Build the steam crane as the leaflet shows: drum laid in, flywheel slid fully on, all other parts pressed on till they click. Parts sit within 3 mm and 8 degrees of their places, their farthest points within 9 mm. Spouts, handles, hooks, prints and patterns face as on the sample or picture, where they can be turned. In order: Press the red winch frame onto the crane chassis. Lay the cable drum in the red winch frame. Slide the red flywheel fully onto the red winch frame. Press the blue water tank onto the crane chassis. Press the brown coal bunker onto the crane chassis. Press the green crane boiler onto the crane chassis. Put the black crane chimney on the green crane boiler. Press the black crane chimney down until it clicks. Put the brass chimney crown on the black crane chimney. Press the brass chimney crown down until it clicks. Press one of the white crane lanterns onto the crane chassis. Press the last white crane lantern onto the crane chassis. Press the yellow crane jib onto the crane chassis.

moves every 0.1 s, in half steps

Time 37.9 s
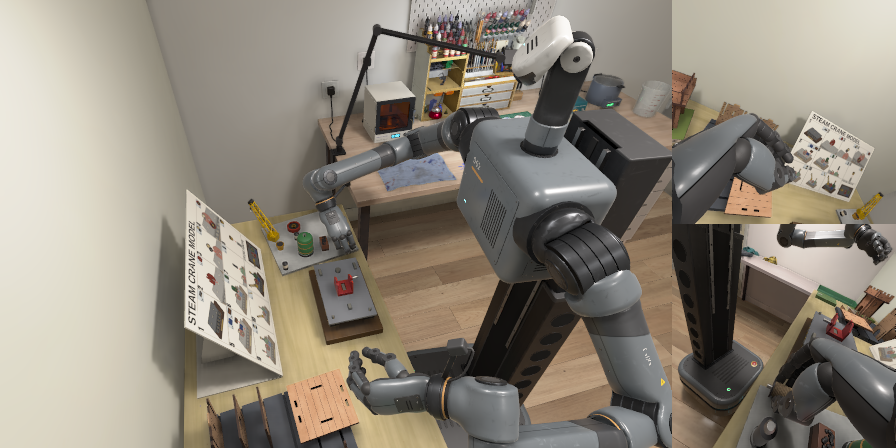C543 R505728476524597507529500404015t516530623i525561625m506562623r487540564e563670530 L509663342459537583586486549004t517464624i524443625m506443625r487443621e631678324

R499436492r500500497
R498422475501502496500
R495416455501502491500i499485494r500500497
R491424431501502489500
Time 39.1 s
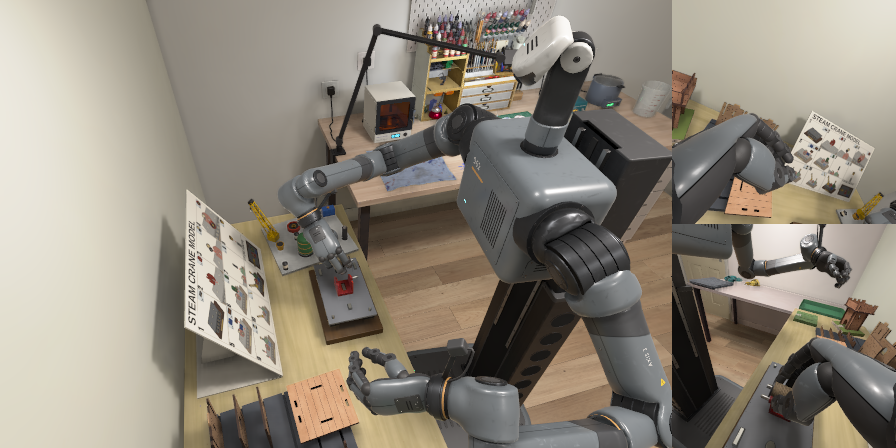C543 R502699429544590507524496403014t517530623i525560625m506562623r487542557e536672509 L509663341459537583586486549004t517464624i524443625m506443625r487443621e631678324

R495512461500502494500
R498512482499502496500
R500510494
hold
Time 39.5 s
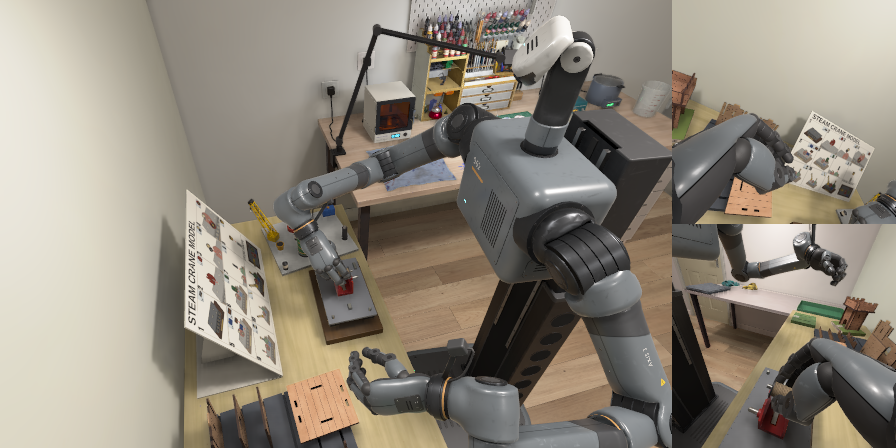C543 R501702424547588507523495403014t517530623i525560625m506562623r487542557e534673504 L509663342459537583586486549004t517464624i524443625m506443625r487443621e631678324

R500502500
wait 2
R500500500
R502504499501502497500
R501510497502504495500
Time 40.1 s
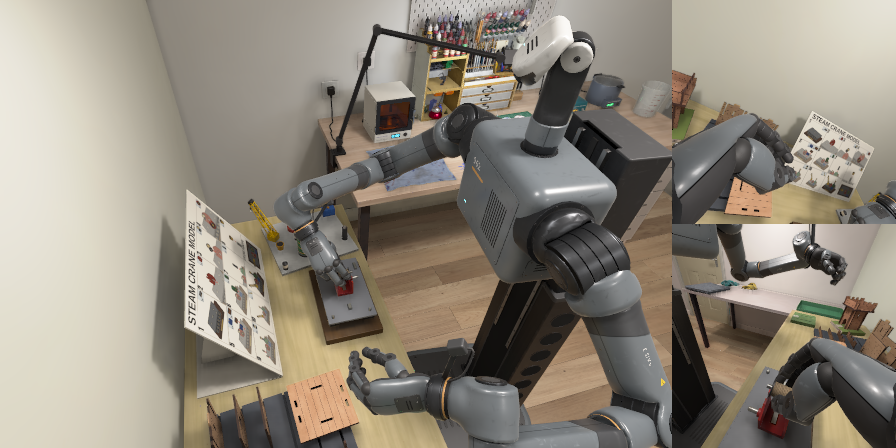C543 R501702424547588506522495403014t517530623i525560625m506562623r487542557e534673504 L509663342459537583586486549004t517464624i524443625m506443625r487443621e631678324

R499512498501504497500
R499510498
R500510500
R496508499499500503500
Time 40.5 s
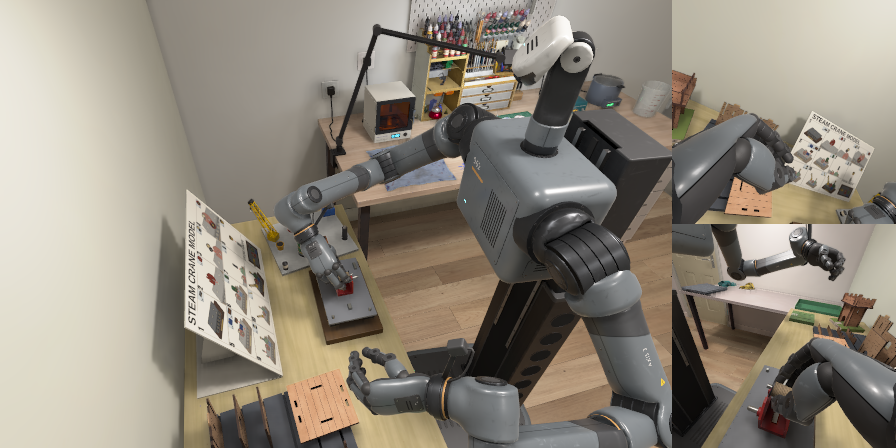C543 R501704423548587506521495402014t517530623i525560625m506562623r487542557e535674504 L509663342459537583586486549004t517464624i524443625m506443625r487443621e631678324

R496506499498500507500
R503508501496500514500
R505510502496502518500
R505510502497502516500
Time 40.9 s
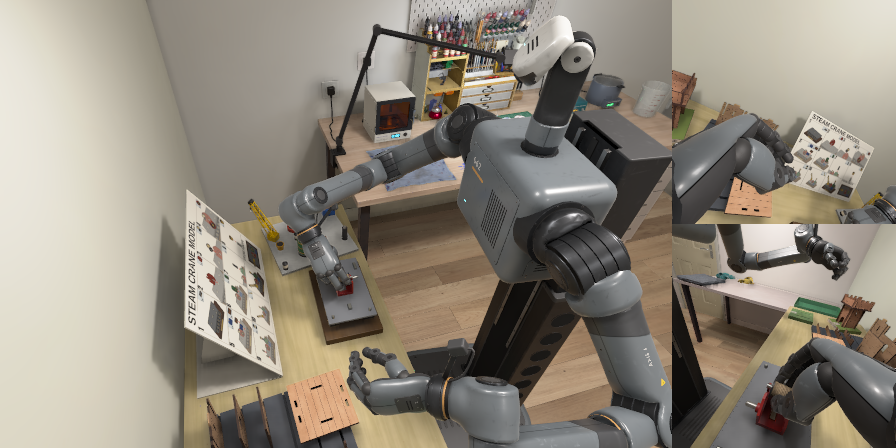C543 R501706423542591504521495402014t517530623i525560625m506562623r487542557e537675506 L509663342459537583586486549004t517464624i524443625m506443625r487443621e631678324

R504510501496500514500
R504512501496500512500
R503510501497500510500
R503510501498500507500
